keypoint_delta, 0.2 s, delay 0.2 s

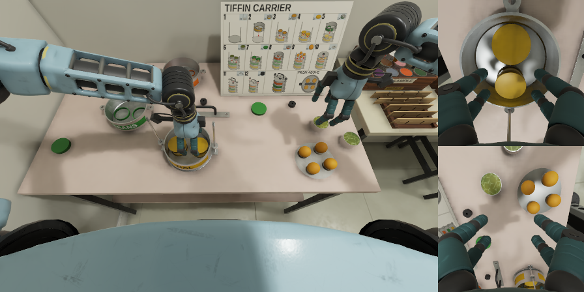R 296 416 326, 0 100 0, -10 0 -100, 65, tips 19 -41 131, 19 41 131, -19 41 131, -19 -40 131. L -85 504 275, 0 100 0, 6 0 100, 66, tips 18 41 131, 19 -41 131, -19 -41 131, -19 41 131. Base. Head 0 63. Camera 576, 0 89 45, 100 0 0

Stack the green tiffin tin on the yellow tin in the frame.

R500500500500500504500500495t500500500i500500500m500501500r500499500 L497486510498500477501501526t500487500i500513500m500513500r500488500 B500500500 E500499
